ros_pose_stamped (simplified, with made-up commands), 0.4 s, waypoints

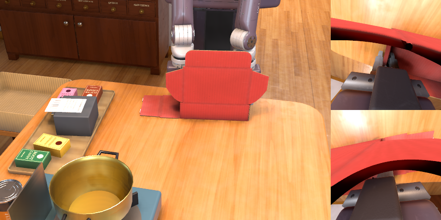R 459 -114 46, 0 0 -100, 6 -100 0, 2. L 444 105 35, 1 14 -99, 7 -99 -14, 19. Base. Camera 1646 -15 789, -82 -11 -56, -13 99 -1
right_pose: {position: {x: 0.4591, y: -0.1136, z: 0.0460}, orientation: {x: -1.000, y: -0.028, z: -0.002, w: 0.001}}
right_gripper: {position: 0.0021}
left_pose: {position: {x: 0.4440, y: 0.1054, z: 0.0351}, orientation: {x: -0.997, y: -0.032, z: -0.010, w: 0.072}}
left_gripper: {position: 0.0194}
base: {forward: 0.0000, left: 0.0000, turn_left: 0.000}

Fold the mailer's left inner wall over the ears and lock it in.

right_pose: {position: {x: 0.4595, y: -0.1134, z: 0.0453}, orientation: {x: -1.000, y: -0.029, z: 0.000, w: 0.001}}
right_gripper: {position: 0.0000}
left_pose: {position: {x: 0.4425, y: 0.1066, z: 0.0255}, orientation: {x: -0.994, y: -0.033, z: 0.002, w: 0.100}}
left_gripper: {position: 0.0086}
base: {forward: 0.0000, left: -0.0001, turn_left: 0.000}
